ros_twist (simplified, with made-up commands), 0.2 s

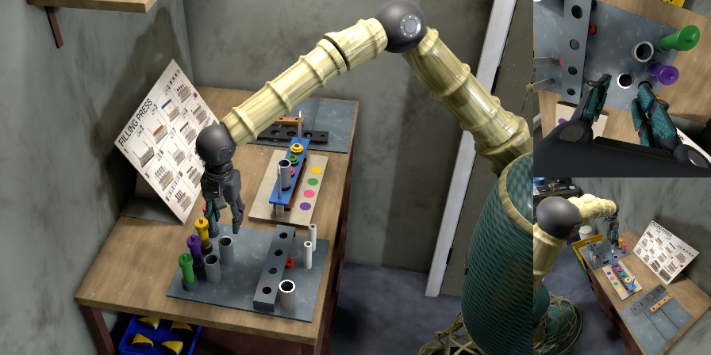R 775 80 146, -1 -1 -100, 100 0 -1, 46. Camera 405 997 1140, 21 -72 -66, -97 -25 -3

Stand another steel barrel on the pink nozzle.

twist: {linear: {x: 0.019, y: 0.039, z: -0.093}, angular: {x: 0.00, y: 0.00, z: 0.00}}
gripper: {position: 0.046}
